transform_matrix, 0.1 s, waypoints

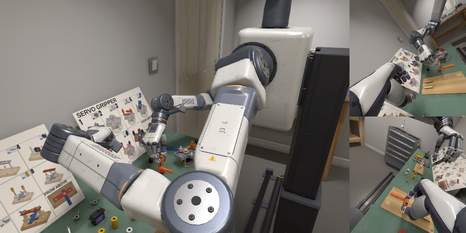R 353 169 109, -26 8 -96, -2 100 9, 6, tips 15 31 124, 16 59 125, 7 45 63, -10 42 56, -22 42 51. L 409 360 222, 18 -36 -92, -40 82 -40, 40, tips 15 -19 124, 21 -74 125, 4 -74 125, -12 -75 122, -28 -77 109. Base. Camera -71 757 596, 48 -78 -39, -86 -52 -1
right matrix: -0.966 -0.021 -0.259 0.353 -0.042 0.996 0.078 0.169 0.256 0.086 -0.963 0.109; gripper: 0.006; thumb: 0.015 0.031 0.124; index: 0.016 0.059 0.125; middle: 0.007 0.045 0.063; ring: -0.010 0.042 0.056; little: -0.022 0.042 0.051
left matrix: -0.900 -0.399 0.178 0.409 -0.437 0.825 -0.360 0.360 -0.003 -0.402 -0.916 0.222; gripper: 0.040; thumb: 0.015 -0.019 0.124; index: 0.021 -0.074 0.125; middle: 0.004 -0.074 0.125; ring: -0.012 -0.075 0.122; little: -0.028 -0.077 0.109
base: 0.000 0.000 0.000

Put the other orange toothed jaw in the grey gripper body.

right matrix: -0.925 -0.268 -0.270 0.351 -0.274 0.962 -0.017 0.142 0.265 0.059 -0.963 0.116; gripper: 0.000; thumb: 0.016 0.043 0.121; index: 0.017 0.046 0.121; ring: -0.009 0.041 0.057; little: -0.022 0.042 0.050
left matrix: -0.901 -0.396 0.178 0.408 -0.434 0.824 -0.364 0.359 -0.003 -0.405 -0.914 0.222; middle: 0.004 -0.075 0.125; little: -0.028 -0.078 0.109
